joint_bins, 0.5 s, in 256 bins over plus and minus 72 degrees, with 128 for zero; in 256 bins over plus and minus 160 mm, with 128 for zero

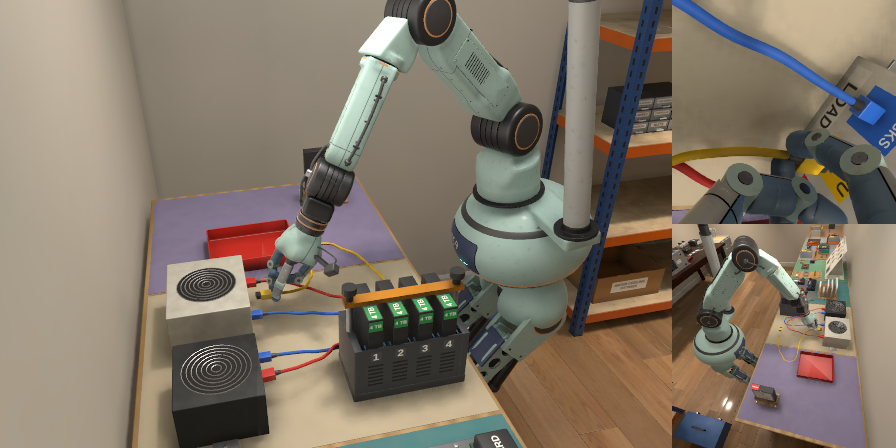R joints -23 30 108 -57 13 73, 523 199 56, 44 4 -89, 89 4 45, 18, tips 0 29 103, 10 5 147, -10 5 147. Torso joints 239. Base. Camera 602 1166 757, -17 -85 -49, -98 21 -2

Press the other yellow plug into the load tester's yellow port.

128 128 128 127 128 129 7 128 128 128 137 129 133 120 129 132 128 128 128 128
